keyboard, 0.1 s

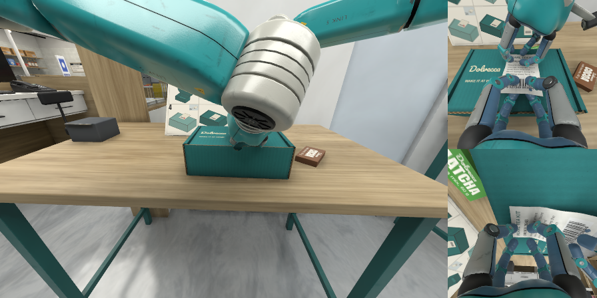R 47 111 421, -35 93 7, -71 -22 -67, 25, tips 0 -19 123, 19 0 123, 0 19 123, -19 0 123. L 52 105 335, 6 48 87, 73 -61 29, 18, tips 0 15 123, 16 0 123, 0 -16 124, -15 0 123. Base. Head -4 24. Camera 213, 0 41 91, 100 0 0

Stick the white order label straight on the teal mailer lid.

R> z8 L> s2
